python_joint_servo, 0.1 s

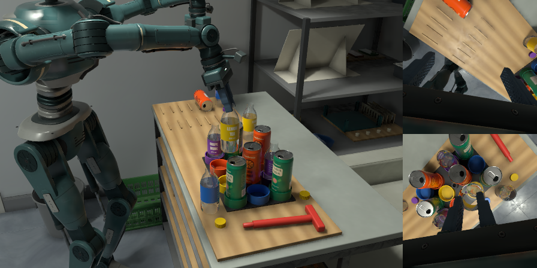R joints 105 12 -108 67 -87 70 -127, 622 -54 304, 34 1 -94, 3 -100 0, 23. L joints 105 86 -90 111 -83 104 -94, 359 429 334, -1 0 -100, 87 -50 0, 110. Torso joints 466. Base. Camera 888 -1073 763, -29 84 -46, 95 32 -2
right.servo_j([1.831, 0.214, -1.892, 1.169, -1.513, 1.216, -2.214])
right.gripper.move(0.023)
left.servo_j([1.830, 1.505, -1.573, 1.938, -1.457, 1.808, -1.648])
left.gripper.move(0.110)
torso.move(0.466)
base.move(0.000, 0.000, 0.000)

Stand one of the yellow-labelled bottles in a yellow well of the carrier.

right.servo_j([1.778, 0.207, -1.950, 1.178, -1.541, 1.135, -2.182])
right.gripper.move(0.020)
left.servo_j([1.831, 1.503, -1.571, 1.937, -1.456, 1.811, -1.648])
torso.move(0.465)
